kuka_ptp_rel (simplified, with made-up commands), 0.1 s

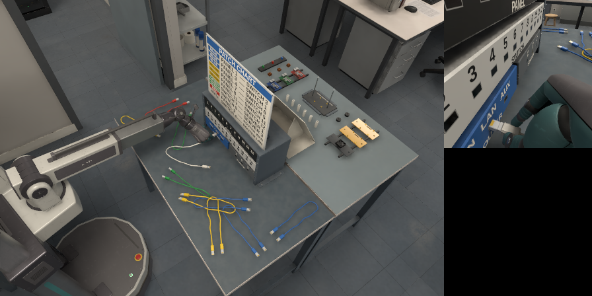R joints 9 81 203 -44 -58 123, 820 -233 61, 57 -8 -81, -22 -97 -6, 0, tips 16 36 123, 16 60 122, 7 33 70, -8 29 64, -17 31 56. Torso joints 704. Base. Camera 62 -990 1400, 44 40 -80, 67 -74 0

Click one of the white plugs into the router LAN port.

PTP_REL {A1 -0.14, A2 0.00, A3 0.0, A4 -0.04, A5 -0.10, A6 0.12}
